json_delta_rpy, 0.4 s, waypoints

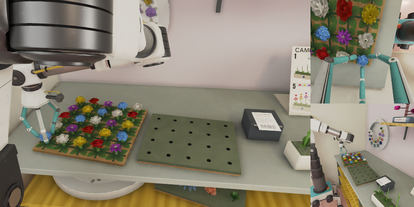R 404 117 50, 7 6 -100, -88 48 -3, 40, tips 0 -26 199, 23 13 199, -23 14 200. Base. Camera -250 -329 604, 85 7 -52, 9 -100 1

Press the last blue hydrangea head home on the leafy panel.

{"arm": {"position": {"x": -0.4, "y": -0.6, "z": 5.7}, "rotation": {"roll": -1.4, "pitch": 1.8, "yaw": 0.0}, "grip": 0.25, "thumb": {"thumb_x": 0.0, "thumb_y": -2.4, "thumb_z": 0.0}, "index": {"index_x": 1.4, "index_y": 0.6, "index_z": 0.0}, "middle": {"middle_x": -1.0, "middle_y": 0.5, "middle_z": 0.0}}, "base": {"forward": 0.0, "left": 0.6, "turn_left": 0.0}}
